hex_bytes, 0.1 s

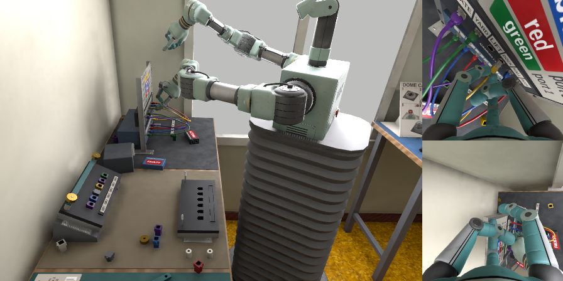R -201 284 1443, -60 71 37, 60 71 -38, 31, tips 0 28 103, 18 10 147, -18 11 147. L -229 534 1287, -63 77 -7, -77 -62 13, 15, tips 0 -28 100, 10 -6 147, -7 -3 146. Base. Camera 697, 2 48 88, 100 -5 0

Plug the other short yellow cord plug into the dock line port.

800800800800800800C74800800800800800800800800800800806805800800800E1C800800800800800800800800800800800800
